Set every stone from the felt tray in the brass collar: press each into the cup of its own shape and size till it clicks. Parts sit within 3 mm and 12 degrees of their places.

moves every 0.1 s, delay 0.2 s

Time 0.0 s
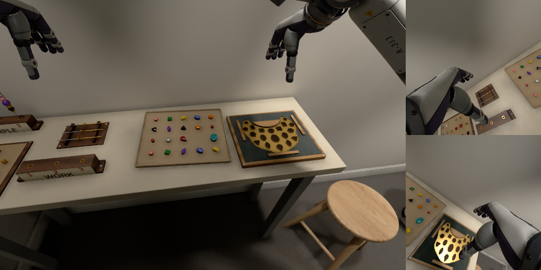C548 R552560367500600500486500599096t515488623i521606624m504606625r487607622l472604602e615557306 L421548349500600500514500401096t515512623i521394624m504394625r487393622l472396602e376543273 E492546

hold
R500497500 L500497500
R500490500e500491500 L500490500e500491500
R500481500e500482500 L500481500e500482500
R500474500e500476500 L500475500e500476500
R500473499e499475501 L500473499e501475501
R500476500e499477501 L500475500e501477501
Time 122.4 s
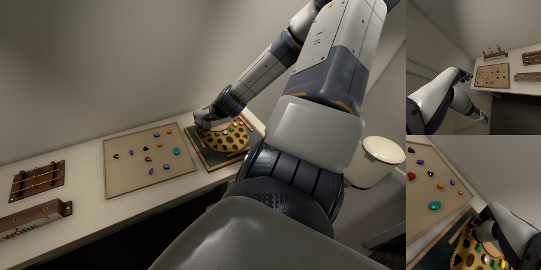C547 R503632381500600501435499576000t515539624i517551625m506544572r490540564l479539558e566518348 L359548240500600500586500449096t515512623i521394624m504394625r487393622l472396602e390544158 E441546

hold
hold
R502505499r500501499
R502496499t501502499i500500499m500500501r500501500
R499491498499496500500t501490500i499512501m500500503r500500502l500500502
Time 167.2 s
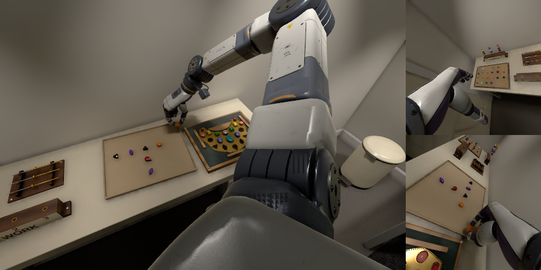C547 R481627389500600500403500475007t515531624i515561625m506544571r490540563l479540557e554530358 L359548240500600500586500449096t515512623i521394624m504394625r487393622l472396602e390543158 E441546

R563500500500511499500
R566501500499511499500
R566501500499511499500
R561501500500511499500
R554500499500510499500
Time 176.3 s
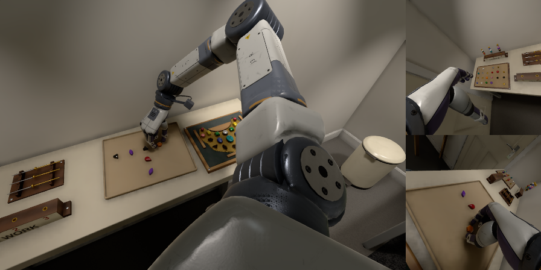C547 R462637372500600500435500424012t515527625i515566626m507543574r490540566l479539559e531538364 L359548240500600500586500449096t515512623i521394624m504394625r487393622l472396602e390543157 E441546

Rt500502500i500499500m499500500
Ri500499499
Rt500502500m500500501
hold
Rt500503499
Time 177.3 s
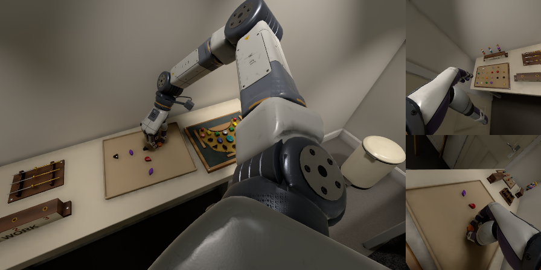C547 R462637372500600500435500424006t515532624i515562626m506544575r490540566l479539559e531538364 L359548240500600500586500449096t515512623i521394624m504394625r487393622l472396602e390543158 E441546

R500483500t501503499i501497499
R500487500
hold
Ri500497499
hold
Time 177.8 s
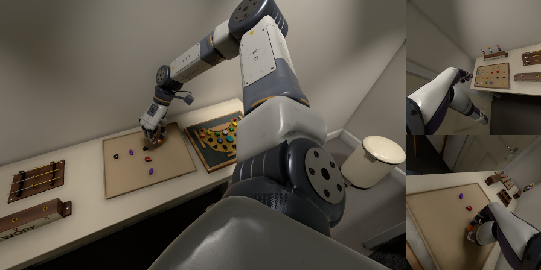C547 R462632372500600500435500424006t515532624i516562626m506544575r490540566l479539559e533535364 L359548240500600500586500449096t515512623i521394624m504394625r487393622l472396602e390543158 E441546

hold
R509493500t500502500
R521487501500499500500m500500498
R536485502i500498500r500500498l500500499
R546488503500498500500t500503499m500500497l500500498
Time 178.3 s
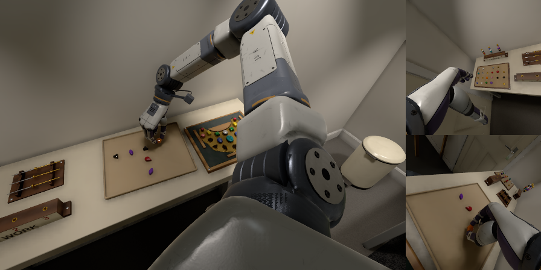C547 R464631372500600500435500424006t515532624i515562625m506544575r490540566l479539559e534534363 L359548240500600500586500449096t515512623i521394624m504394625r487393622l472396602e390543157 E441546

R549493503e551513491
R547498502500498499500t500502499r500501499
R544501502500498499500i500499499e535506489
R545501502500497499500e523489488
R548500502i500498499e515478488
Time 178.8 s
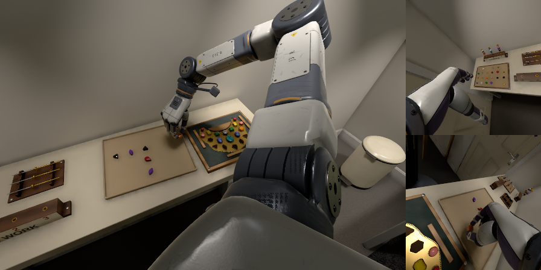C547 R484626373499600500437500422006t515532624i515562626m507544572r490540564l479539557e557537359 L359548240500600500586500449096t515512623i521394624m504394625r487393622l472396602e390543157 E441546

R544502501499498499500
R536504502
R525506502
R516506501
R509505501
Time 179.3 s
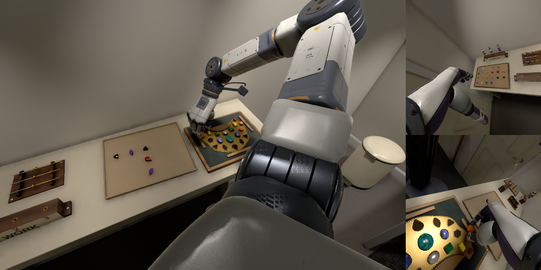C547 R505627374500600500440500420006t515531624i515562625m507544572r490541563l479539557e565530354 L359548240500600500586500449096t515512623i521394624m504394625r487393622l472396602e390544158 E441546

R505504500
hold
R501501500
hold
hold
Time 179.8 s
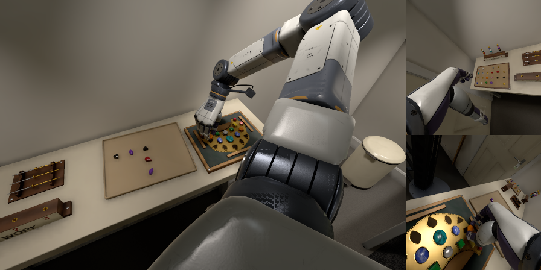C547 R510629375500600499440500420006t515531624i515562625m507544572r490541563l479539557e566530353 L359548240500600500586500449096t515512623i521394624m504394625r487393622l472396602e390543157 E441546

hold
R500503501500499500500
R500506502
R500508501500499500500
R500507500
R500506500
R500505500
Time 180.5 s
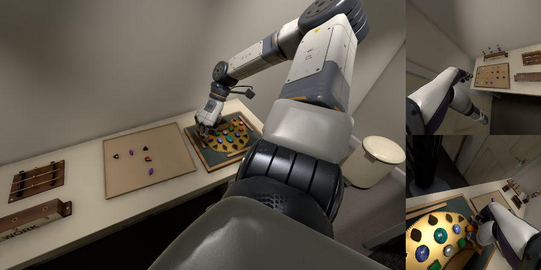C547 R511631375500600499441500419006t515531624i515562625m507544572r490541563l479539557e566532354 L359548240500600500586500449096t515512623i521394624m504394625r487393622l472396602e390543157 E441546

R500503500
Rm500500499
hold
hold
R500500500t500501500i500499500
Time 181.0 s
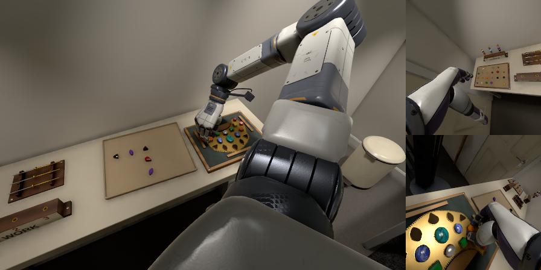C547 R511633375500600500441500419006t515532624i515562625m507544571r490541563l479539557e566533354 L359548240500600500586500449096t515512623i521394624m504394625r487393622l472396602e390543158 E441546

R500499500t500499500i500499500m500500501
Rt500498500i500502500
R500498500t500498500
R500494500
R500490500i500501500
R500491500t500499500i500501500m500500501r500500501l500500501
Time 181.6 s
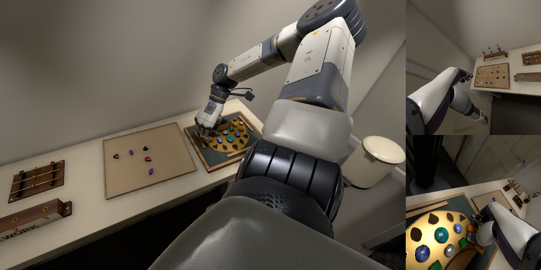C547 R511632375500600500441500419009t515530624i515563625m507544572r490541563l479539557e566533354 L359548240500600500586500449096t515512623i521394624m504394625r487393622l472396602e390543157 E441546

R499495500i500501500m500500502r500500502l500500502
hold
hold
hold
Rt500505500i500496500r500499501
hold
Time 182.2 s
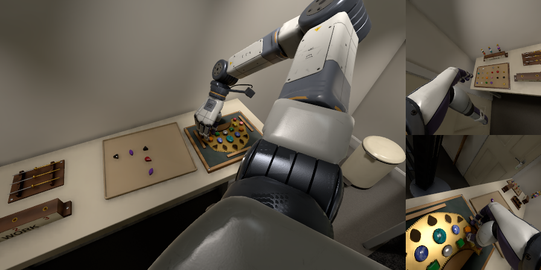C547 R510630375500600500441500419010t515529624i516565625m507544574r490541565l479539559e566531353 L359548240500600500586500449096t515512623i521394624m504394625r487393622l472396602e390543157 E441546

Ri500496500
Rt500504500i500495500
Rt500503500
Rt500504500i501495500
R500499500t500504500i501495500
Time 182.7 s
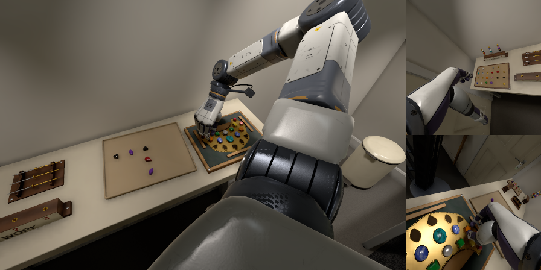C547 R510630375500600500441500419002t515535624i516559626m507544574r490540566l479539559e566531353 L359548240500600500586500449096t515512623i521394624m504394625r487393622l472396602e390543157 E441546

Rt500504500i501495500
Rt500504500i501495500
Rt500504500i500497500
R500503500t500501499i500497499
R500509500t500507498i501492497m500500499r500501499l500500499
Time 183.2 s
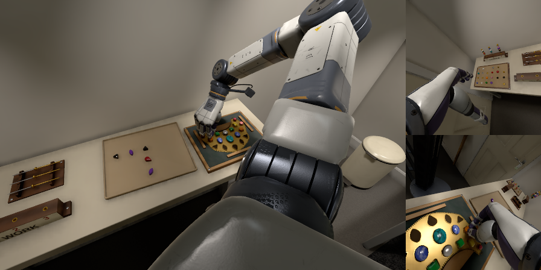C547 R510629375500600500441500419000t515540624i517553626m507544574r490540566l479539559e566530353 L359548240500600500586500449096t515512623i521394624m504394625r487393622l472396602e390543157 E441546

R501513500m500500497r500500497l501500497
R500514500t500506499i500498500
R501515501t501511497i501493497m500500497r500500497l500500498
Rm500500498l500501498
Rm500500498r500501498
